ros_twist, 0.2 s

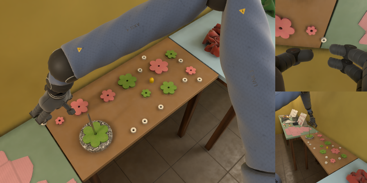R 770 -580 146, 43 -7 -90, 50 85 17, 28, tips 0 -26 158, 15 25 160, -15 25 160. Base. Camera 378 -192 893, 8 -57 -82, -99 -13 0

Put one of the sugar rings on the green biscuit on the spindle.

twist: {linear: {x: 0.164, y: -0.021, z: -0.160}, angular: {x: 0.00, y: 0.00, z: 0.00}}
gripper: {position: 0.029}
thumb: {thumb_x: 0.000, thumb_y: 0.000, thumb_z: 0.000}
index: {index_x: 0.000, index_y: 0.000, index_z: 0.000}
middle: {middle_x: 0.000, middle_y: 0.000, middle_z: 0.000}
cmd_vel: {linear: {x: 0.000, y: 0.000}, angular: {z: 0.00}}
